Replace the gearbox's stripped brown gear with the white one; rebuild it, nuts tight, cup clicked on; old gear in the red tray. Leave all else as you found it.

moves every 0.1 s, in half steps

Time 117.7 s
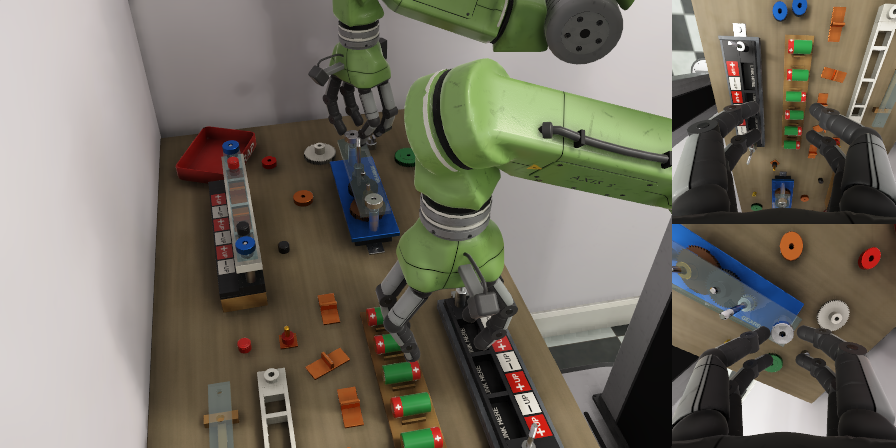C541 R503650476500600500433500574029t519478646i518523647m482522646r482478646e578602466 L521635360500600500402500482056t518536647i518464647m482464647r482536647e596589366

R502498500500498500500t500504500i500494499m500496500r500504500
R502500500500496500500
R502500500500494500500t500504500i500495500m500496500r500504500
R502498502500494500500t500499500i500496500m500496500r500504500
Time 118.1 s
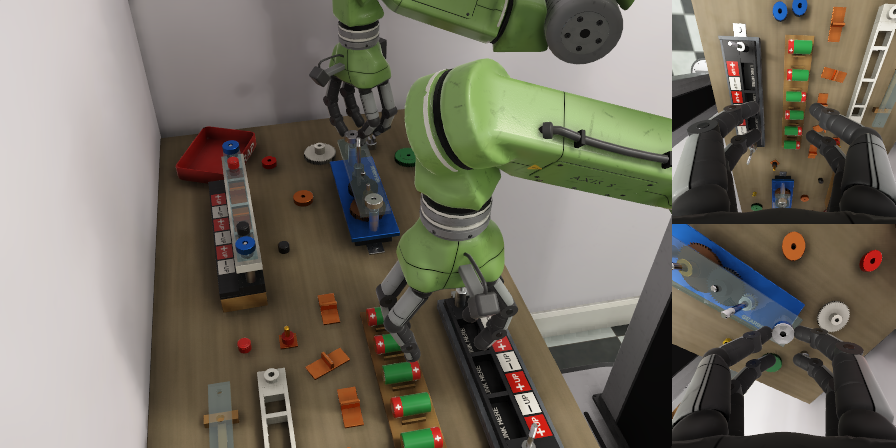C541 R503650476500600500430500572022t519480647i518519647m482518646r482482646e578602466 L521635360500600500402500482056t518536647i518464647m482464647r482536647e596589366

R502498502500494500500t500504498i500494498m500495498r500505498
R500500502500486500500t500509497i500487495m500489496r500511496
R496498502500450502500t500514495i500482492m500485493r500515493
R491496507500410502500t500509497i500489495m500493497r500507497
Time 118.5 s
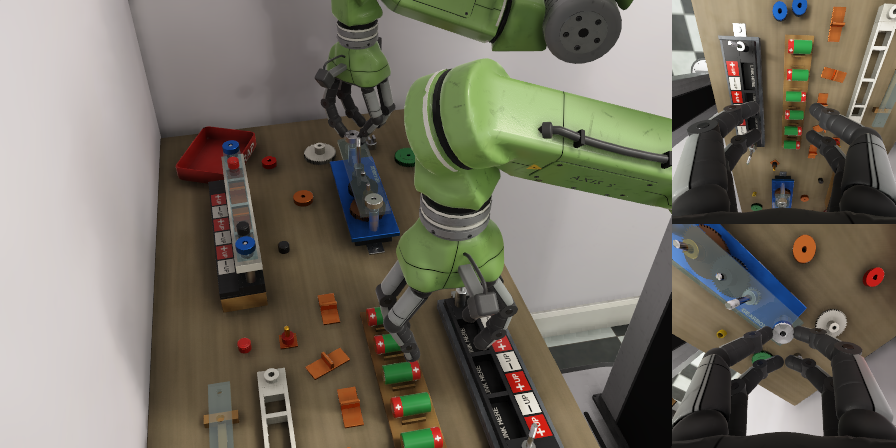C541 R502650477500600500415500553019t519482646i518517646m482507642r482493642e577601466 L521635360500600500402500482056t518536647i518464647m482464647r482536647e596589366

R484496506500386500500t500506498i500491497m500501501r500499501
R482496504500380500500t500507498i500489496m500502501r500499501
R484494500500380500500t499508497i500487495m500499500r500501500
R483494496500380502500t499510496i500485494m500496498r500504498
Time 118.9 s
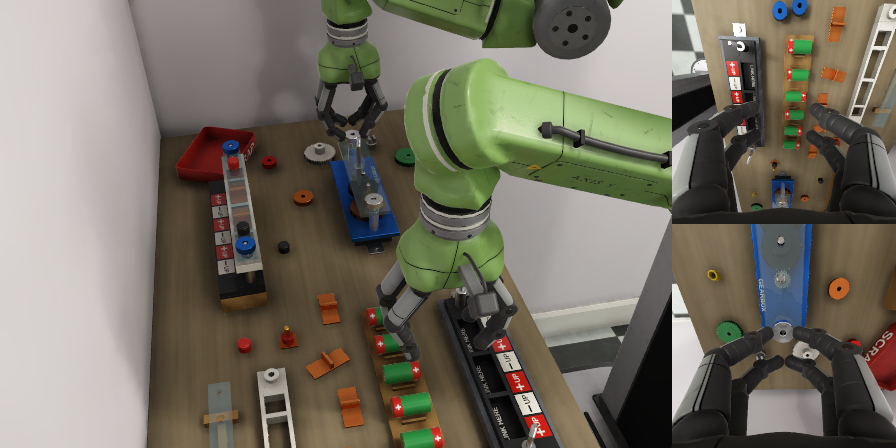C541 R498649478500600500404500473018t518482646i518517646m482508643r482492643e574600466 L521635360500600500402500482056t518536647i518464647m482464647r482536647e596589366

R485496491500382502500t500510496i500484494m500494498r500505498
R489498489500380500500t500511496i500484494m500494498r500505498
R490498485500380500500t500513496i500482494m500493498r500507498
R492498485500388500500t500512496i500482493
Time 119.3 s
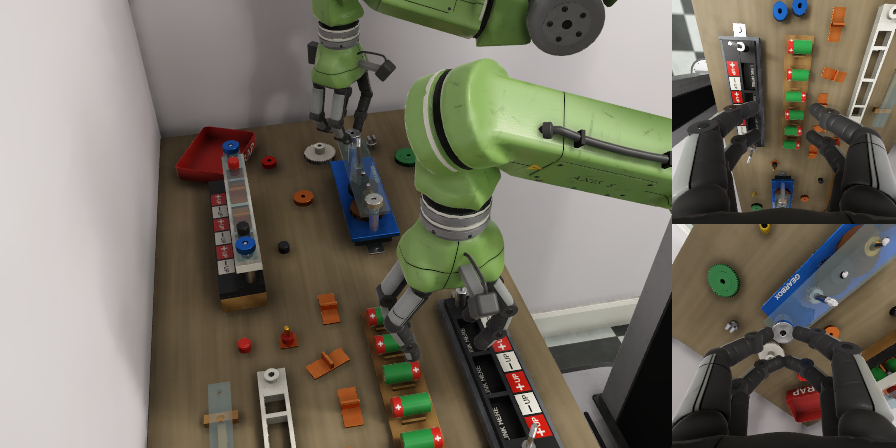C541 R495649475500600500456500410018t518483646i518517646m482506643r482494643e571599466 L521635360500600500402500482056t518536647i518464647m482464647r482536647e596589366

R497498490500428500500
hold
hold
hold
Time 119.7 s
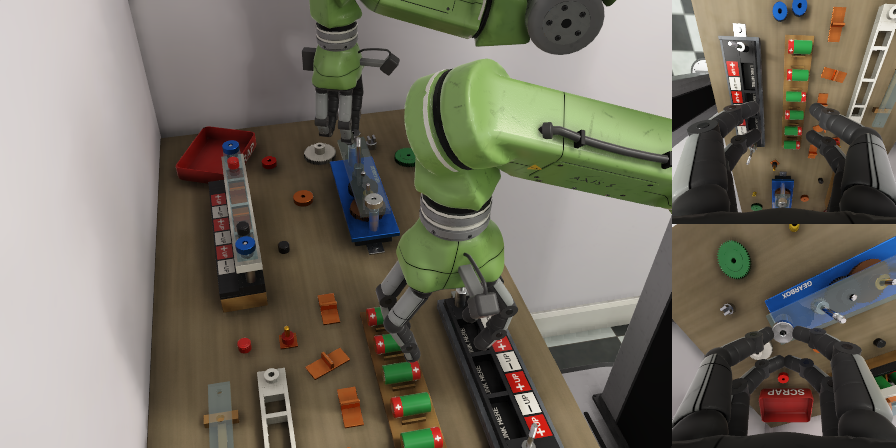C541 R495649474500600500477500403018t518483646i518517646m482506643r482494643e571598466 L521635360500600500402500482056t518536647i518464647m482464647r482536647e596589366

R502490500
R502480500
R502472500e494500501
R500472500e494500501
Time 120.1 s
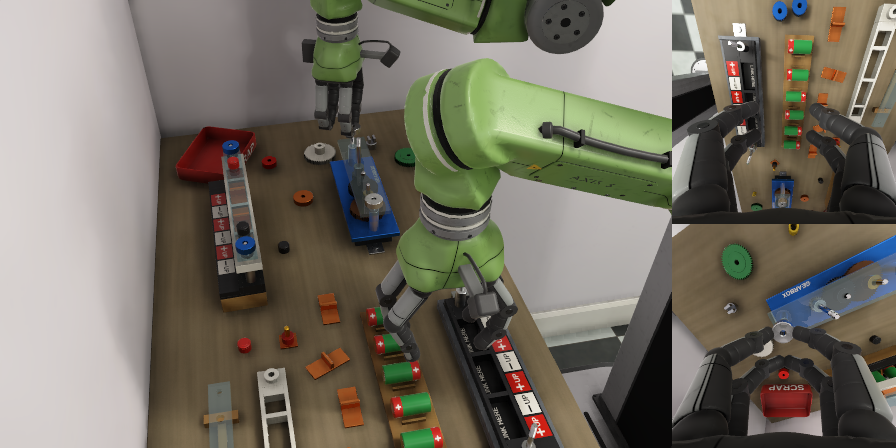C541 R495645474500600500477500403018t518483646i518516646m482506643r482494643e571598466 L521635360500600500402500482056t518536647i518464647m482464647r482536647e596589366

R486476501500514500500e482496502
R468486501500530500500e466492503
R444514499500542500500
R424542499500548500500
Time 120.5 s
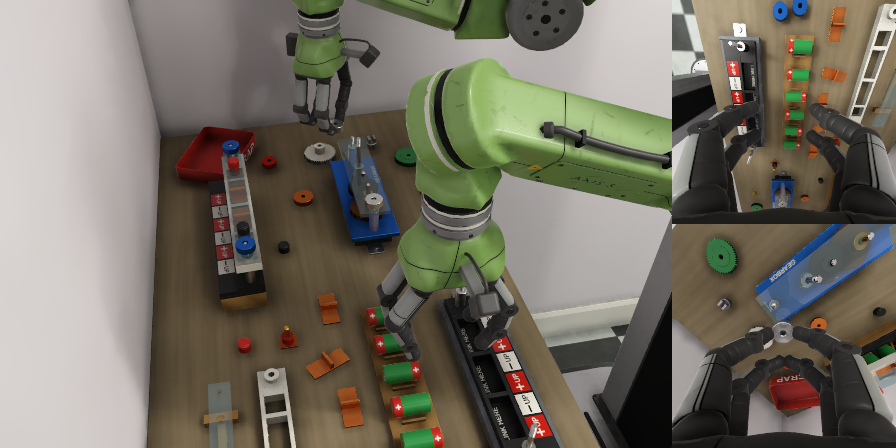C541 R487646474500600500456500410018t518483646i518516646m482506643r482494643e564597467 L521635360500600500402500482056t518536647i518464647m482464647r482536647e596589366

R417570498500552500500
R426588499498552502500
R452588501498548502500
R476576500500540504500
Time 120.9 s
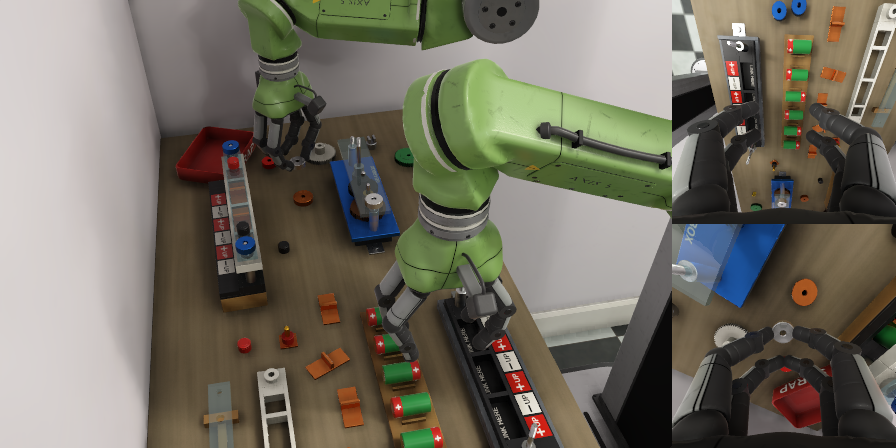C541 R473663474502600500428501431018t518483646i518516646m482506643r482494643e550594468 L521636360500600500402500482056t518536647i518464647m482464647r482536647e596589366

R494554501500524504500
R502532500
R504514500
hold
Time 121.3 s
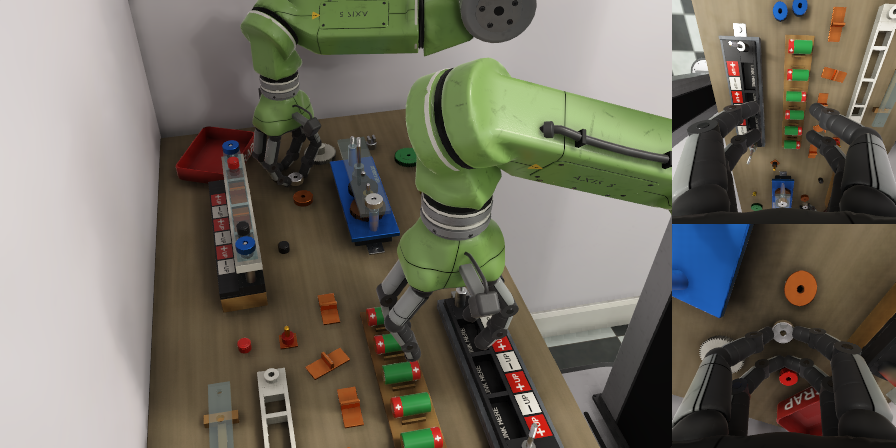C541 R473669474500600500423500436018t518483646i518516646m482506643r482494643e549594468 L521635360500600500402500482056t518536647i518464647m482464647r482536647e596589366

hold
Rt500509497i499486495m500495498r500505498
Rt500503499i500495499m500498499r500502499
Rt500499500i500501500m500501500r500499500
Rt500499500i500501500m500501500r500499500
Rt500498500i500502500m500502500r500498500
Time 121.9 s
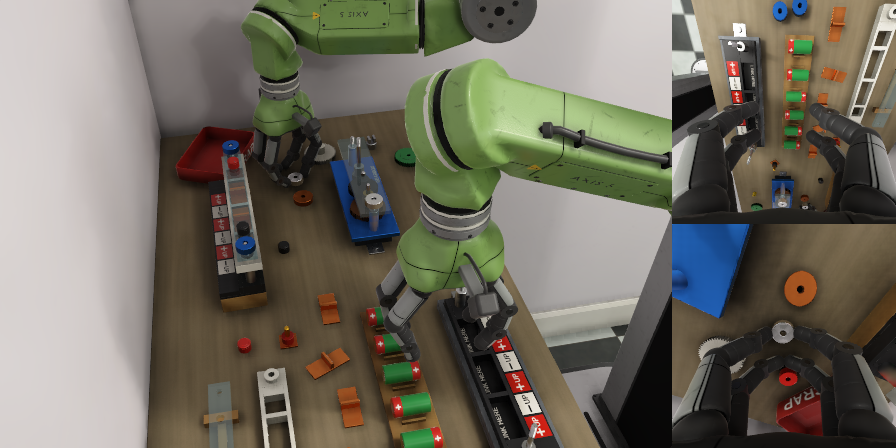C541 R473669474500600500423500436021t518481646i518518646m482507643r482493643e549594468 L521635360500600500402500482056t518536647i518464647m482464647r482536647e596589366

Rt500498500i500502500m500502500r500498500
Rt500494500i500506500m500508501r500492501
Rt500495500i500505500m500512502r500488502
Rt500498500m500512503r500488503
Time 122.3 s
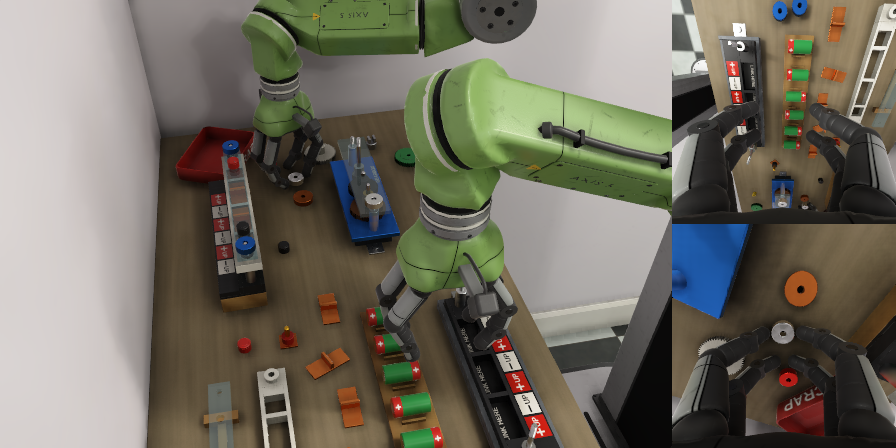C541 R473669474500600500424500436031t518476647i518523646m482514644r482486644e549594468 L521635360500600500402500482056t518536647i518464647m482464647r482536647e596589366

Rm500509502r500491502
R502496500m500506501
R502482500r500497501
R502460498
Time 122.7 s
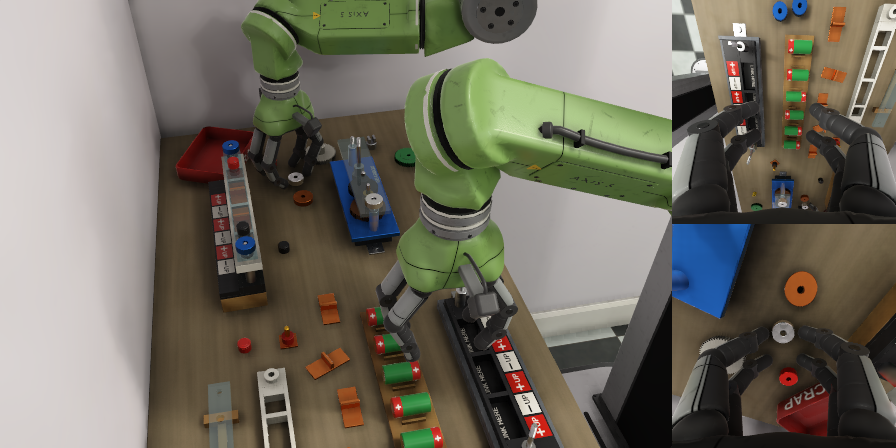C541 R473668474500600500424500436032t518476647i518524646m482523646r482478646e549594468 L521635360500600500402500482056t518536647i518464647m482464647r482536647e596589366

R509428489500494500500
R520404476500486500500r500499500
R539396450500478500500
R559404424500472498500
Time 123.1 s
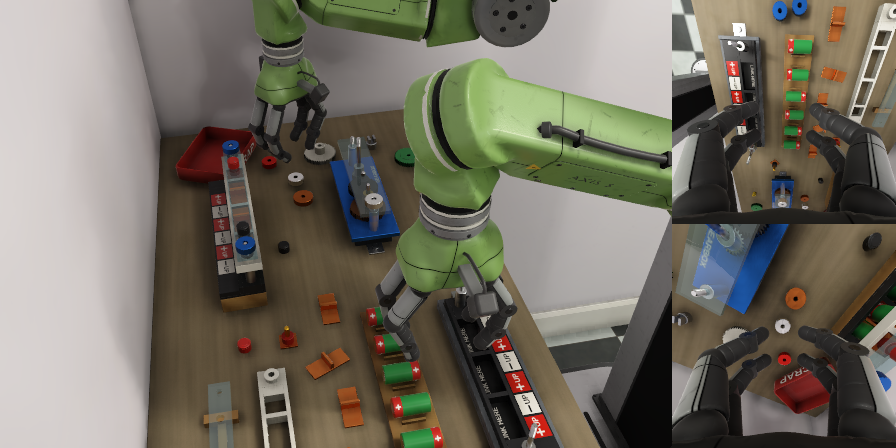C541 R476651469499600500429499429032t518476647i518524646m482524646r482476647e554595466 L521635360500600500402500482056t518536647i518464647m482464647r482536647e596589366

R573422404500470498500
R580442394500470498500
R587466387500472498500
R586488389500472498500
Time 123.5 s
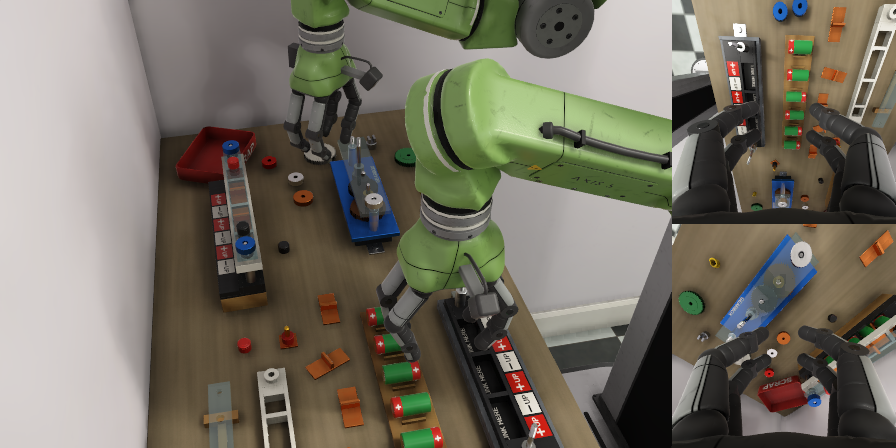C541 R492638449499600500445499417032t518476647i518524646m482524646r482476647e566597461 L521635360500600500402500482056t518536647i518464647m482464647r482536647e596589366

R570516411500474498500
R548536439500480498500
R525546469498488498500
R509544489
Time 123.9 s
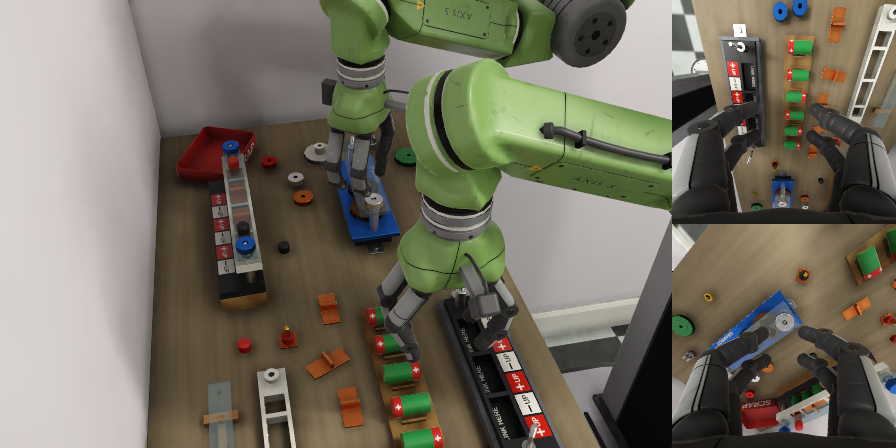C541 R503644435499600500457500410032t518476647i518524646m482524646r482476647e574600459 L521635360500600500402500482056t518536647i518464647m482464647r482536647e596589366

R502540500
R502534502
R502520500500500500500
hold
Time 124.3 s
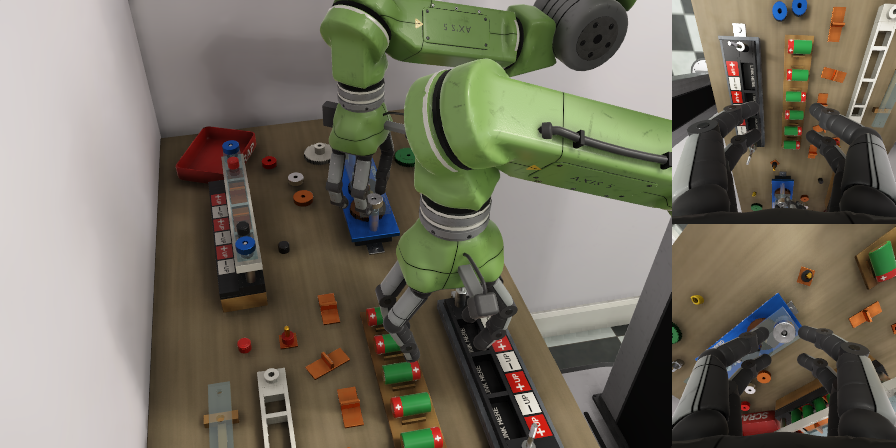C541 R502651435500600500458500409032t518476647i518524646m482524646r482476647e575601459 L521635360500600500402500482056t518536647i518464647m482464647r482536647e596589366

hold
hold
R502498500500498500500t500505500i500495500m500496501r500505500
R502498500500496500500
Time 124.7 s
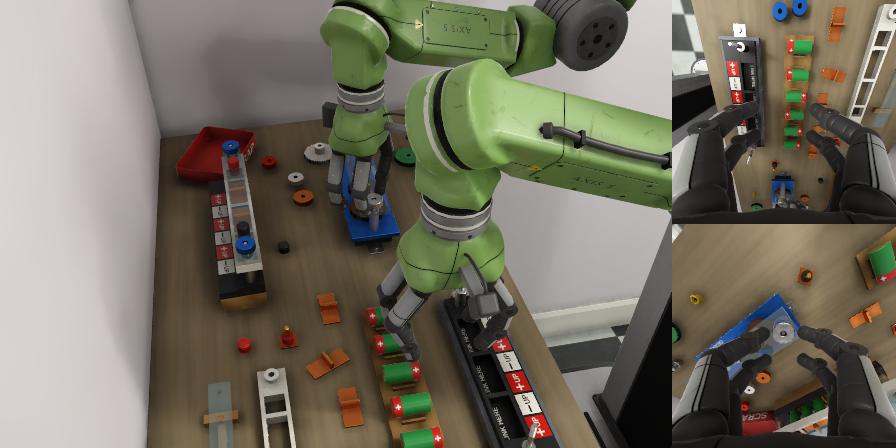C541 R502651435500600500459500409027t518479647i518522647m482522647r482478647e575601459 L521635360500600500402500482056t518536647i518464647m482464647r482536647e596589366

R502500500500494500500t500505500m500496500r500505500
R502500500500494500500t500505500i500495500m500494500r500505500
R502498500500494500500t500502500i500498500m500497500r500502500
R502498498500488500500t500506498i500491497m500491497r500509497
